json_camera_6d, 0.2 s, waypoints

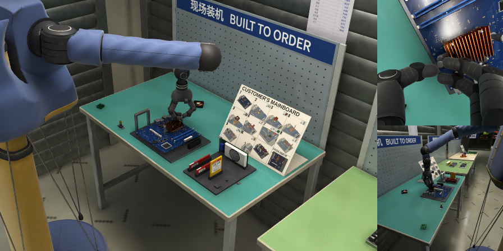R -37 -43 2374, -2 84 55, -97 12 -21, 2, tips 0 -15 159, 15 14 161, -15 5 158. Base. Camera 1309, 1 -84 -54
{"arm": {"position": [-0.037, -0.043, 2.374], "rotation": [0.240, 0.536, -0.809, -0.971, 0.118, -0.210], "gripper": 0.002, "thumb": [0.000, -0.015, 0.159], "index": [0.015, 0.014, 0.161], "middle": [-0.015, 0.005, 0.158]}, "base": [0.000, 0.000, 0.000]}

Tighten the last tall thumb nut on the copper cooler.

{"arm": {"position": [-0.033, -0.043, 2.374], "rotation": [-0.184, 0.541, -0.821, -0.983, -0.113, 0.146], "gripper": 0.000, "thumb": [0.000, -0.010, 0.155], "index": [0.015, 0.004, 0.157], "middle": [-0.015, 0.006, 0.157]}, "base": [0.000, 0.000, 0.000]}
